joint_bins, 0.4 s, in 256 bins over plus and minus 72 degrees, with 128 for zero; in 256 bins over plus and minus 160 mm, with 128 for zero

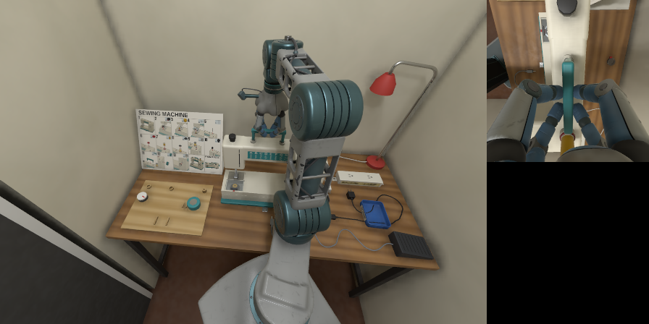R joints 43 -25 2 97 0 81 59, 500 -212 1062, 0 0 -100, 23 -97 0, 22, tips 0 -20 157, 21 0 157, 0 21 157, -20 0 157. Torso joints 561. Base. Head -26 47. Camera 11 128 1533, 61 -30 -74, -44 -90 0

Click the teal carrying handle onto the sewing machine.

128 128 128 129 128 127 127 12 129 127 129 128 128 128 128 128 128 128 128 128 128 128 128 128 128 128
